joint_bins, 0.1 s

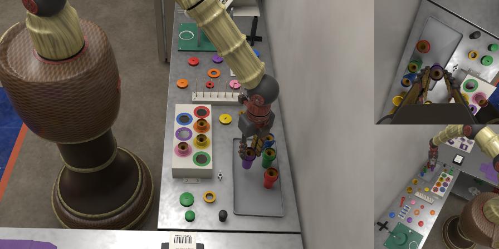R joints 26 45 23 70 1 42 36, 659 -309 130, 1 0 -100, -89 -46 -1, 36. Torso joints 356. Camera 474 -974 1093, -1 62 -78, 100 1 0

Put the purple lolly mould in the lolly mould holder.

128 115 131 140 128 126 128 61 128
